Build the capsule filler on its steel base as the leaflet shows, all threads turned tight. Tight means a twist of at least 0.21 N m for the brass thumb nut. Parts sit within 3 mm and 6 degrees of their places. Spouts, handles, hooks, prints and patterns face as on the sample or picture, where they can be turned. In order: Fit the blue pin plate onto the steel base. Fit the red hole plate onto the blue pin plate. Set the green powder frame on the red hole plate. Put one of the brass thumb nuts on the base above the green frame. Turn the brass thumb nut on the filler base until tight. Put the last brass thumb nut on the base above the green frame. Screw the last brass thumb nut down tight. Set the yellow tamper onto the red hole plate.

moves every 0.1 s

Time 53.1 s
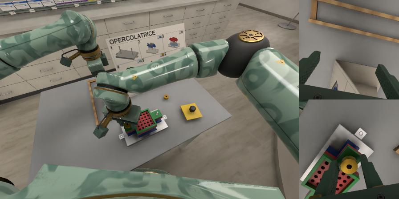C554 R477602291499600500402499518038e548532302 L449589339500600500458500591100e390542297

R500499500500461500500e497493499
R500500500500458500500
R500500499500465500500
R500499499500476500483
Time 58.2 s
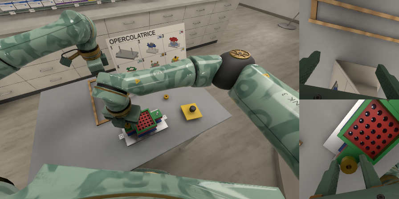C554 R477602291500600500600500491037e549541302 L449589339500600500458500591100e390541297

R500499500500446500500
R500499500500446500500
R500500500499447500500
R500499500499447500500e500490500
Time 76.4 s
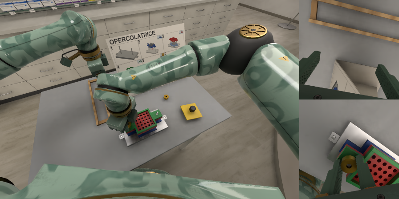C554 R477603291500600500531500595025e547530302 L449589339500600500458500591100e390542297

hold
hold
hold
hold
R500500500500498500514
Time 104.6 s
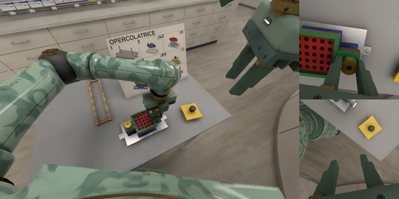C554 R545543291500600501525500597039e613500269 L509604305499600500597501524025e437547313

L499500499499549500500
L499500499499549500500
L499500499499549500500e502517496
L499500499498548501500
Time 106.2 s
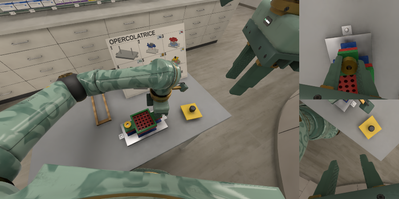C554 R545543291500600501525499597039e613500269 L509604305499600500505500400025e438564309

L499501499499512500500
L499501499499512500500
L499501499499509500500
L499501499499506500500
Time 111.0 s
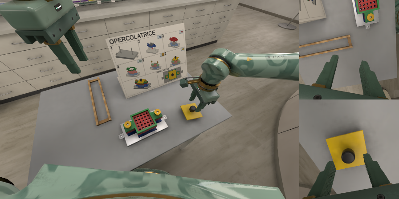C554 R551606316500600500479500598051e612531282 L456543308500600500499500400039e388501286

R501521499
R501517500500499500500
R500512499
R500508499
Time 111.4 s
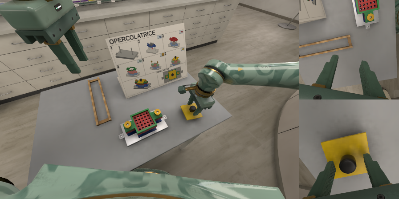C554 R551614316500600500478500598051e611536283 L456543308500600500499500400039e388501286

R500504500
L500500499
hold
R500499499500500500465
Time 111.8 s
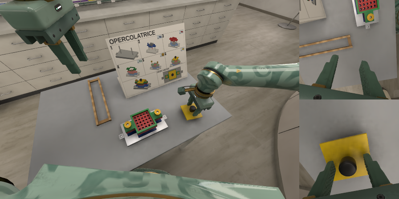C554 R551615316500600500478500598051e611536283 L456543308500600500499500400039e388501286

hold
hold
hold
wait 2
R500491500
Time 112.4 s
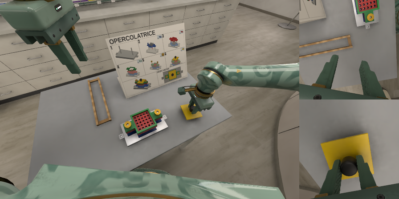C554 R551615316500600500478500598027e611536283 L456543308500600500499500400039e388501286

R499481500
R498468499
R495457497
R487454495500499500500
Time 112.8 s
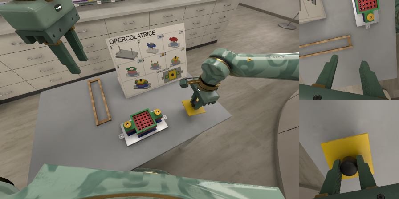C554 R550604316500600500478500598027e612529282 L456543308500600500499500400039e388501286

R476456492500497500500
R465466489500496500500
R456477486500496500500
R452487484499496500500
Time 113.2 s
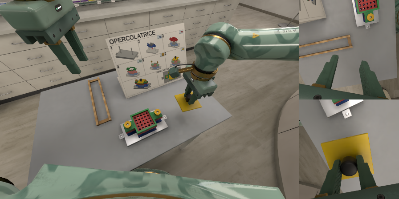C554 R535587311500600500473500596027e603521288 L456543308500600500499500400039e388501286

R450495484500495500500
R450498484500495500500
R449498484500495501500
R449498484500495501500
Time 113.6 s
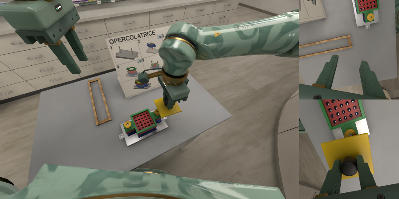C554 R513585305501600500466500594027e585520297 L456543308500600500499500400039e388501286

R451499485500495501500
R457501487500496501500
R466503489500497501500
R479507493500498501500
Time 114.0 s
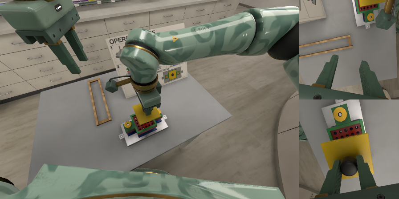C554 R496585299501600500460500592027e567521301 L456543308500600500499500400039e388501286

R491510497
R498507500
R500502500
hold
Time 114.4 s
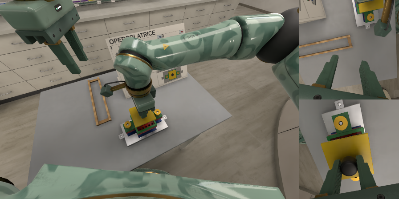C554 R492589298500600500459500591027e564523302 L456543308500600500499500400039e388501286

hold
R501504500501499499500
R502510500
R501515499500498500500
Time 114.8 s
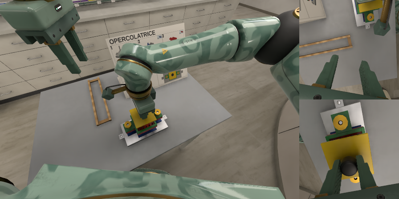C554 R492591298501600501459500591027e564524302 L456543308500600500499500400039e388501286

R501517499
R501514500
R501510500
R500506500
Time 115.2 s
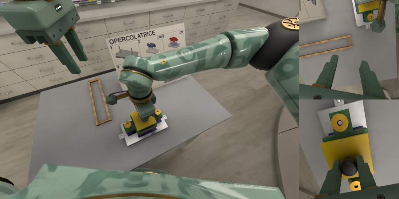C554 R493597298500600500457500590027e564528303 L456543308500600500499500400039e388501286

R500505500
R500504499
R500503499
hold
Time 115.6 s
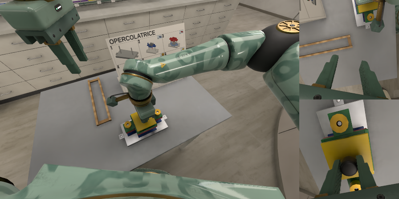C554 R492599298500600500457500590027e563529303 L456543308500600500499500400039e388501286

hold
hold
R500503500
R500505500
hold
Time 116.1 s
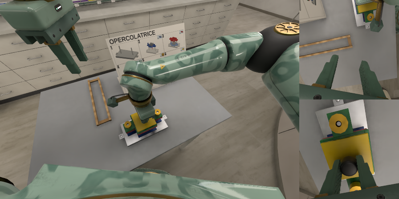C554 R492601298500600500457500590027e563530303 L456543308500600500499500400039e388501286

hold
hold
R501500499500500500514
hold
hold
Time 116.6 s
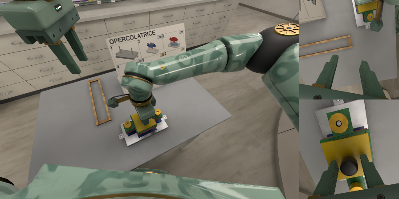C554 R493601298500600500457500590041e563530303 L456543308500600500499500400039e388501286

hold
R500495500
R500486500
R505475503500500500503
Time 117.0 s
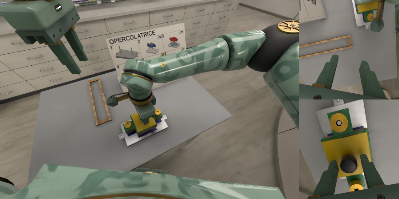C554 R493599298500600500457500590041e564528303 L456543308500600500499500400039e388501286

R513465507
R524464514500500500508
R535473521
R539482523500500500506
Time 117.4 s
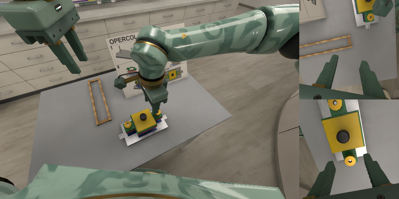C554 R503584305500600501457500590052e575519300 L456543308500600500499500400039e388502286

R536488521
R528491517
R519494511499500500500
R511497507
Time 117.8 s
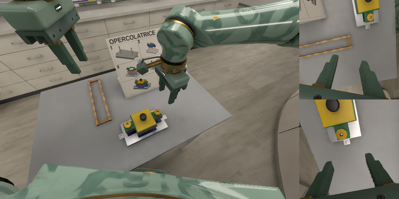C554 R515581312500600500457500590058e586516296 L456543308500600500499500400039e388502286

R505499503
R501499500501500499503
hold
R500500499500500500500
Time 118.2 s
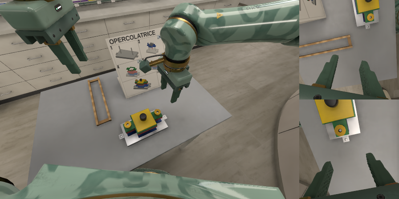C554 R517580313500600500457500590061e587515295 L456543308500600500499500400039e388501286

hold
R500500500
hold
hold
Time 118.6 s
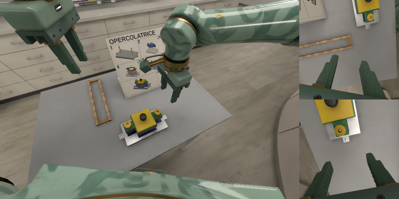C554 R517580313500600500457500590061e587516295 L456543308500600500499500400039e388501286

hold
hold
hold
hold
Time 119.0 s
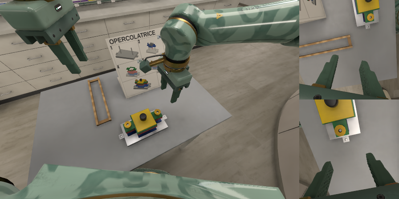C554 R517580313500600500457500590061e587516295 L456543308500600500499500400039e388501286

hold
hold
hold
hold
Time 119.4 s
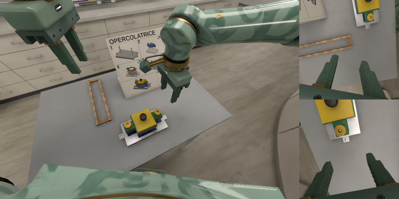C554 R517580313500600500457500590061e587516295 L456543308500600500499500400039e388501286

done
